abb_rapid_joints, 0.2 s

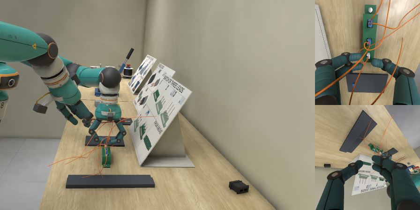R joints 51 100 -35 140 91 -43 -70, 395 -200 196, 37 49 -79, -68 72 13, 20, tips 0 -19 146, 12 18 146, -12 18 147. L joints 76 30 -55 90 65 -99 68, 478 36 45, 0 0 -100, -100 1 0, 17, tips 0 16 130, 12 -19 131, -12 -16 131. Torso joints 450. Base. Camera 421 -1020 435, 21 95 -22, 98 -19 9
T_ROB_R: MoveAbsJ [51.3,99.8,-35.3,139.5,90.8,-43.2,-70.1], vmax, fine, tool0;
T_ROB_R: g_MoveTo 19.8;
T_ROB_R: Set_thumb [0.0,-19.0,145.6];
T_ROB_R: Set_index [11.5,17.7,146.3];
T_ROB_R: Set_middle [-11.5,18.0,146.7];
T_ROB_L: MoveAbsJ [76.0,29.7,-55.0,90.4,64.7,-99.4,67.5], vmax, fine, tool0;
T_ROB_L: g_MoveTo 16.8;
T_ROB_L: Set_thumb [0.0,16.3,130.1];
T_ROB_L: Set_index [11.5,-19.2,131.0];
T_ROB_L: Set_middle [-11.5,-15.9,130.9];
Set_torso [450.4];
Set_base [0.0,0.0,0.0];

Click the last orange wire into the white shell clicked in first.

T_ROB_R: MoveAbsJ [51.2,99.6,-35.4,139.5,90.7,-43.2,-70.1], vmax, fine, tool0;
T_ROB_R: g_MoveTo 20.2;
T_ROB_R: Set_thumb [0.0,-19.6,145.5];
T_ROB_R: Set_index [11.5,18.5,147.1];
T_ROB_R: Set_middle [-11.5,18.1,147.1];
T_ROB_L: MoveAbsJ [77.0,29.8,-54.1,90.7,65.8,-100.9,67.9], vmax, fine, tool0;
T_ROB_L: g_MoveTo 15.0;
T_ROB_L: Set_thumb [0.0,15.1,129.8];
T_ROB_L: Set_index [11.5,-19.2,133.0];
T_ROB_L: Set_middle [-11.5,-14.6,130.7];
Set_base [0.2,0.0,0.0];
